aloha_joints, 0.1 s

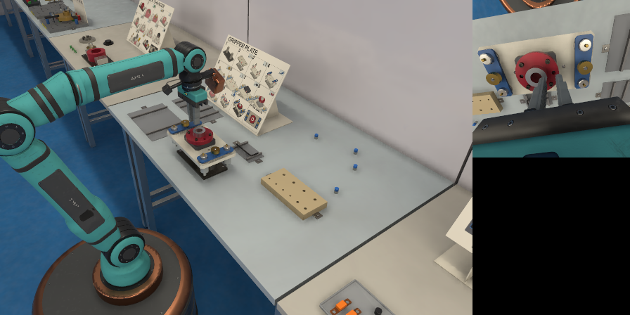R joints -18 -24 115 0 89 -1, 395 106 1012, 0 0 -100, -31 95 0, 18. Base. Camera 110 -1021 1700, 29 75 -59, 93 -37 -1
[-0.307, -0.416, 2.007, 0.001, 1.552, -0.011, 0.17, 0.000, 0.000, 0.000]

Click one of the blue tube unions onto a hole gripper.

[-0.305, -0.391, 1.998, 0.000, 1.537, -0.580, 0.17, 0.000, 0.000, 0.000]
